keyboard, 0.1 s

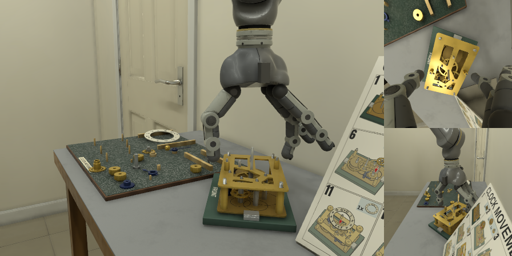R 107 164 552, 2 100 -2, 99 -2 10, 112, tips 0 -69 176, 30 122 160, 0 66 179, -30 124 158. Base. Camera 267, 0 22 97, 100 -1 0

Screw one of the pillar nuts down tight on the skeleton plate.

> a10 r7 w3
